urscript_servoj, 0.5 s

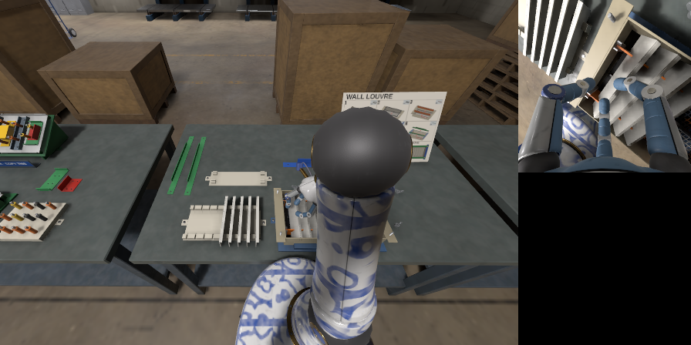R joints -35 17 -54 130 44 59 41, 380 26 953, -1 41 -91, 0 -91 -41, 32, tips 0 -24 147, 20 12 147, -21 12 146. Torso joints 525. Base. Head 0 49. Camera 18 151 1547, 66 0 -75, 0 -100 0
servoj([-0.6144, 0.3027, -0.9434, 2.2648, 0.7753, 1.0241, 0.7157])
rq_move(198)
set_thumb([0.000, -0.024, 0.147])
set_index([0.020, 0.012, 0.147])
set_middle([-0.021, 0.012, 0.146])
set_torso([0.525])
set_base([0.000, 0.000, 0.0000])
set_head([0.0019, 0.8505])

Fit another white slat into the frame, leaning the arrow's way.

servoj([-1.3471, 0.3858, -0.9674, 2.1565, 0.4915, 0.8052, 1.6320])
rq_move(197)
set_index([0.021, 0.012, 0.147])
set_middle([-0.021, 0.012, 0.147])
